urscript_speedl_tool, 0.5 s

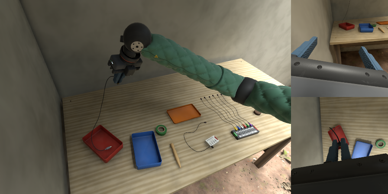R -95 404 541, -38 91 19, 79 21 58, 9. L -30 620 -148, -36 7 93, 90 30 32, 110. Camera 778, 3 68 74, 100 -4 0

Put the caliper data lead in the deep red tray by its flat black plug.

speedl(in_tool([-0.085, -0.106, 0.023, 0.01, -0.04, 1.44]), a=5) # right
rq_move(255) # right
speedl(in_tool([0.000, 0.000, 0.000, 0.00, 0.00, 0.00]), a=5) # left
rq_move(0) # left
